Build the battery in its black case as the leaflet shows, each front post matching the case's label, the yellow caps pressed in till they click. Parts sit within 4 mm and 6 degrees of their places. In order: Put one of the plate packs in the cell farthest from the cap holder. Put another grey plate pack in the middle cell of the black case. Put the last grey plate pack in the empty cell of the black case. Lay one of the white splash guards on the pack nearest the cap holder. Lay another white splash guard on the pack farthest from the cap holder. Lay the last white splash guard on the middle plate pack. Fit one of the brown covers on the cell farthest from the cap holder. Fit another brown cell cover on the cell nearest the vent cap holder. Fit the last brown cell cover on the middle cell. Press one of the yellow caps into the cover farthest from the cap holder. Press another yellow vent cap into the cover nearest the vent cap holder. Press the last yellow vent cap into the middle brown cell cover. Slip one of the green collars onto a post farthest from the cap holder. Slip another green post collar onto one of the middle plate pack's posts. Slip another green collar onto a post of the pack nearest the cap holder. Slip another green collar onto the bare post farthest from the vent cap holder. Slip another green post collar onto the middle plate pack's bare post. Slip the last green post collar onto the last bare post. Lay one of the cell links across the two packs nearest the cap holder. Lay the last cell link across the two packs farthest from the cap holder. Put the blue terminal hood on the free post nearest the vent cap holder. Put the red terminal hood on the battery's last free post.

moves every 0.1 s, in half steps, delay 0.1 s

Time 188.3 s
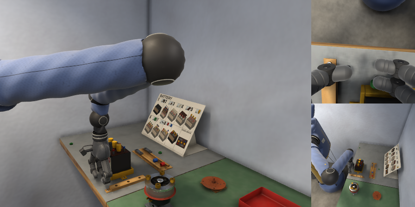C513 R444633473500600500443500582033t500471659i515527660m485527660e499505391

R491482525500490500500
R493480530500488500500
R493482527500488500500
R494486520500492500500
R496490510
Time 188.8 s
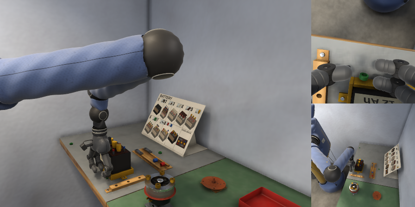C513 R442630478500600500436500577033t500471659i515527660m485527660e499502397

hold
hold
R497498500
R500500497
R517508480500506500500e499510462
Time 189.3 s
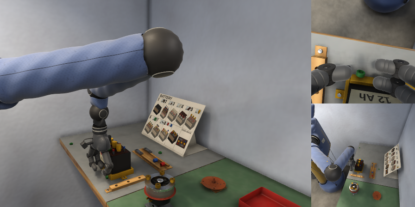C513 R442629480500600500435500576033t500471659i515527660m485527660e499502398

R533516465500514500500
R527518471
R513520487
R501514501
R499510504
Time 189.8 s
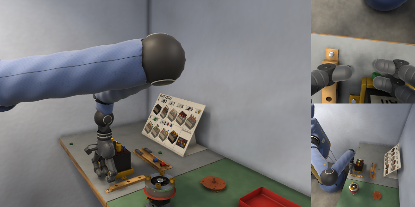C513 R448633474499600500440499580033t500471659i515527660m485527660e499505390

R497506503
R497504500
hold
hold
hold
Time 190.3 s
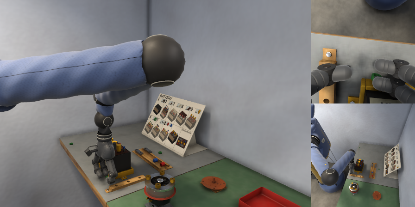C513 R448635475500600500440499580033t500471659i515527660m485526659e499506390

R496500499m500501502
R493500496
R492500494m500502502
R490500496
R490500496
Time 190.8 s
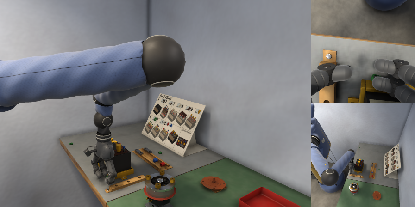C513 R447635474500600500440499580032t500471659i515527660m485526659e499507390

R490500496m500503503
R490498496
R490498496
R490498496m500504503
R490498496
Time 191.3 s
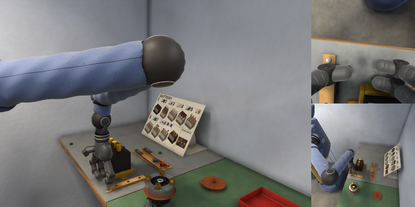C513 R446635473500600500440499580032t500471659i515527660m485526660e499507390

R492498497
R492496497m500501500
R492490497m500498498
R490486498
R491486506
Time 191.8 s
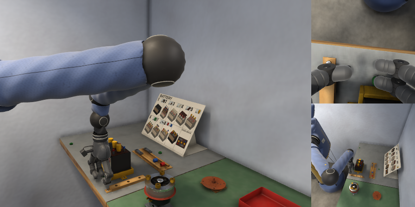C513 R444634473500600500440500580034t500471659i515527660m485528661e499507391

R493488513500496500500
R493486524500492500500e498486521
R491484528500492500500
R493484527500494500500
R494488520500494500500
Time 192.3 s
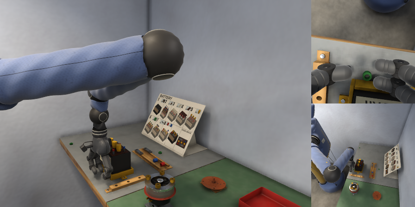C513 R442630478500600500436500577033t500471659i515527660m485527660e499502397

R496492510
hold
hold
hold
R511508486
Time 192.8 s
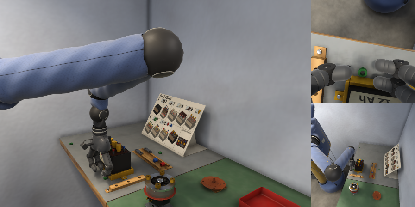C513 R442630479499600500434500576033t500471659i515527660m485527660e499502398

R523518475
R521526479
R510526493
R501520501
R499514504
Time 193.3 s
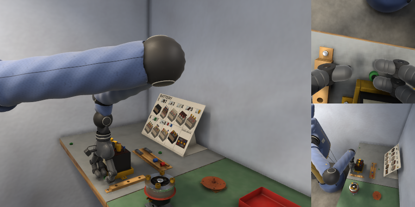C513 R447636476499600500434500575033t500471659i515527660m485527660e500507393

R497508503
R496504499e500500497
hold
R493500496
R489500494
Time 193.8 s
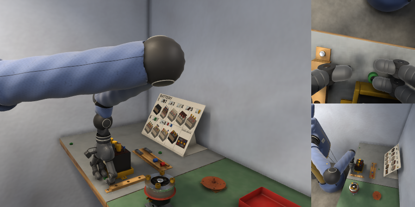C513 R446637476500600500434500576032t500471659i515527660m485526659e500507394

R486500491m500502502
R485500490
R483500488
R482500490
R482500490m500503503
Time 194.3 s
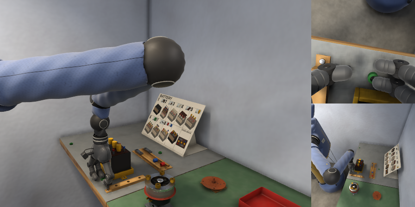C513 R444637474500600500434499576032t500471659i515527660m485526659e500507394

R483500491
R487498493
R490494496m500504503
R494488497
R496484499
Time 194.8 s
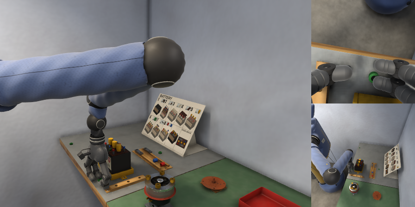C513 R441637472500600500435499576033t500471659i515527660m485528661e500507393

R497480503m500500499
R498480510499498499500m500498499
R498482518499496499500m500498499
R500480528500494500500m500498499
R501478533500492500500m500499499e498482516
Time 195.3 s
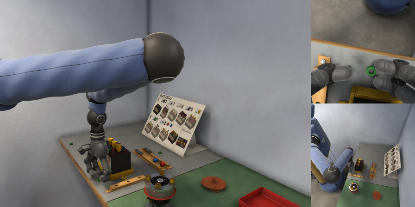C513 R441633475500600500433500574033t500471659i515527660m485528661e499505395

R501478530500492500500e497482517
R498482524500494500500
R500488514
hold
hold
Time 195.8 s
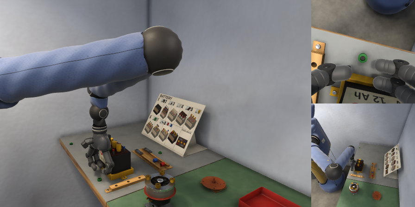C513 R442629481500600500430500571033t500471659i515527660m485527660e499501400

hold
R494510500t500504500i500496500m500496500
R493522498t500505500i500495500m500495500
R493530498i500495500m500495500
R494532497t500503500i500495500m500495500
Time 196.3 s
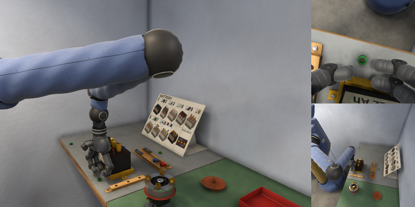C513 R441632481500600500430500571026t500475659i515523660m485524660e499502401

R496528499t500503500i500495500m500495500
R497520500i500495500m500495500
R497508500t500504500i500495500m500495500
Rt500504500i500495500m500495500
Rt500504500i500495500m500495500
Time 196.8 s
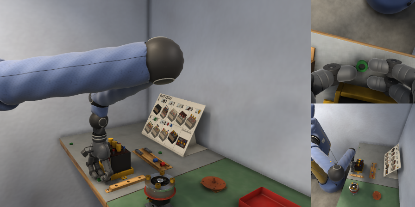C513 R441638481500600500430500571015t500479659i515516660m485517660e500507403

Rt500504499i500495500m500495500
Rt500500499i500499500m500495500
Rm500495500
Ri500500499m500495500
Rt500503499i500497498m500500499
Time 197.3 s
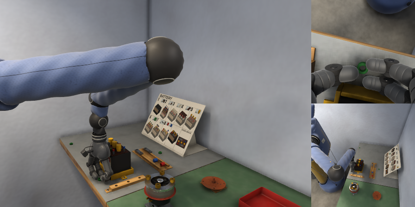C513 R441638481500600500430500571008t500481659i515513661m485509660e500507403

Rt500505498i500496498m500500498
R497494500t500504499i500496499m500501499e499494496
R497486500i500498500
R497480500t500502501i500498501m500498501
R497474500t500504501i500497501
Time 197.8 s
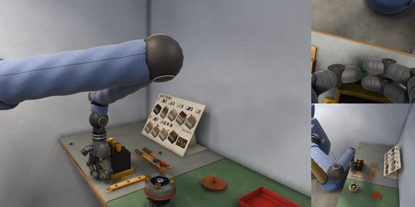C513 R441636481500600500430500571001t500485657i515510659m485509659e500505403

R497472500t500504501m500498501
R497480500t500504500
Rt500501500
Rt500502499i500498499m500498499
Ri500497499m500497499
hold
R497496500t500500499i500500499m500500499
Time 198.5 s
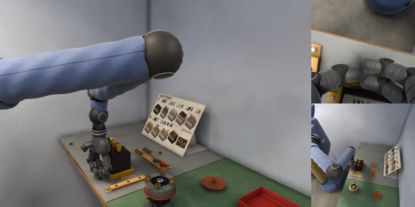C513 R441632481500600500430500571000t500491658i515505659m485505659e499503401

R497492500t500493501i500508501m500508501
R497490500t500484503i500516501m500516501
R497490497t500482502i500520501m500520501
R497492497t500487500
R499490499m500509500
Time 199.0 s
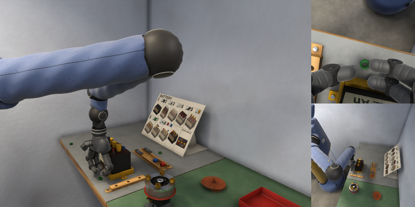C513 R441631480500600500430500571024t500475660i515521660m485521660e499502401

R497490500
R497490500
R497492500
R499492499
R499492499
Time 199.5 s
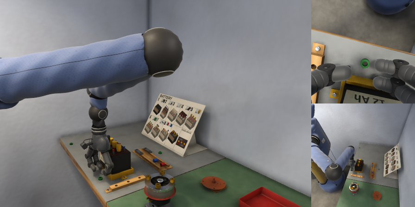C513 R441629480500600500430500571033t500471659i515527660m485527660e499502400

hold
hold
hold
R498508507t500507500i500495500m500495500
R500520514
R500530514t500506500i500495500m500495500
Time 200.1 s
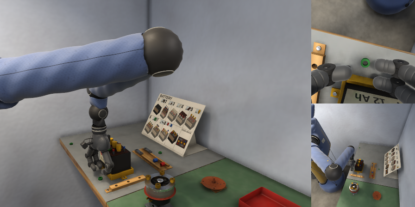C513 R441629481500600500430500571031t500472659i515526660m485526660e499502400

R498534510t500503500i500495500m500495500
R499528504501500499500t500502500i500495500m500495500
R497520500t500502500i500495500m500495500e501512501
Rt500503500i500495500m500495500
Rt500504500i500495500m500495500
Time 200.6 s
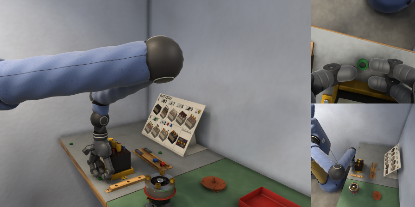C513 R442637483500600500430500571017t500479659i515518660m485518660e500506405

R497498500t500504500i500495500m500495500
Rt500504500i500495500m500495500
Rt500499499i500499499m500495499
Rm500495500
R497496500t500502499i500498499m500500499
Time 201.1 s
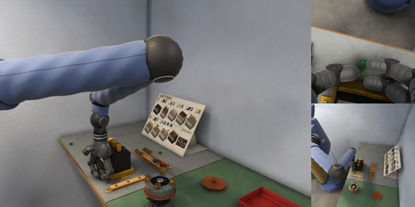C513 R442638483500600500430500571008t500482660i515514661m485511660e500506405

R497492500t500505498i500497499m500500499
R497486500i500496498m500500499
R496480499
R497474500i500494497
R497472500
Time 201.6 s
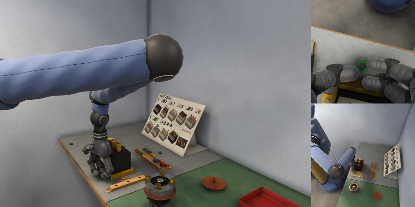C513 R442636483500600500430500571007t500482659i515515661m485510659e500505404

hold
R497492500
hold
hold
R497488500
R497478500
